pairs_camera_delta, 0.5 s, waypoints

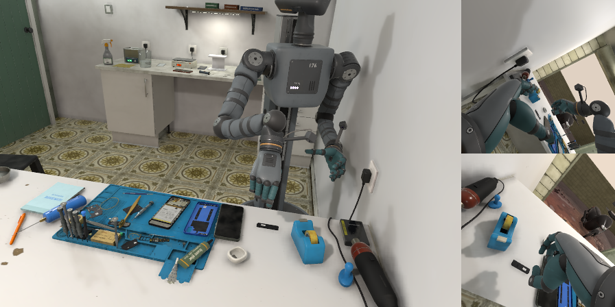R 103 133 835, -6 91 41, -20 40 -90, 16, tips 17 25 106, 17 68 107, 6 44 74, -10 40 66, -21 39 60. L 294 21 1013, -83 5 -56, -51 -46 72, 96, tips 15 12 123, 21 -106 124, 4 -106 125, -13 -107 122, -28 -104 102. Camera 558, 5 -90 -43

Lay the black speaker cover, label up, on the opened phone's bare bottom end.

R: position x=-1 y=+60 z=+25 rotation rx=-0.5 ry=+0.0 rz=+0.0 grip=+1 thumb thumb_x=+0 thumb_y=+0 thumb_z=+0 index index_x=+0 index_y=+0 index_z=+1 middle middle_x=+0 middle_y=+0 middle_z=+0 ring ring_x=+0 ring_y=+0 ring_z=-1 little little_x=+0 little_y=+0 little_z=+0 | L: position x=+0 y=+0 z=+0
